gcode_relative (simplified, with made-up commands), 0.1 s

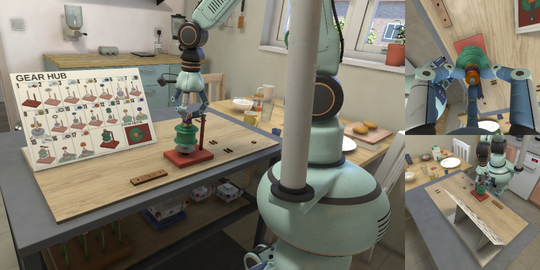R 321 124 169, 1 1 -100, 57 -82 0, 31, tips 0 -23 133, 20 12 133, -21 12 133. Base. Camera -295 715 466, 62 -68 -39, -71 -70 8

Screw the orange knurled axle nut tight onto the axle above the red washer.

G91 G1 X0.0 Y0.0 Z0.0 A0.2 B0.4 C11.0 S31.0
